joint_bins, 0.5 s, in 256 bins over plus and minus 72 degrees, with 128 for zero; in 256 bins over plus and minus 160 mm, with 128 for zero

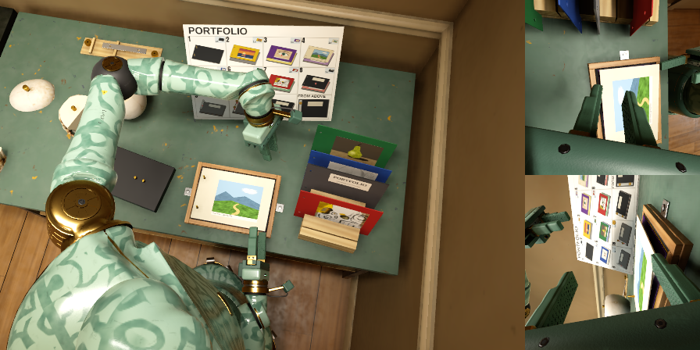R joints -3 7 -51 79 -9 26 71, 308 108 855, 61 79 2, 19 -12 -97, 85. L joints 68 57 -79 98 -109 83 -50, 444 246 976, -5 -38 -92, -87 -43 23, 24. Torso joints 415. Base. Camera 212 -58 2019, 17 24 -96, 82 -58 0

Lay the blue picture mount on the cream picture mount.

120 139 129 155 133 112 132 197 134 98 130 88 126 127 136 56 128 128 128 128
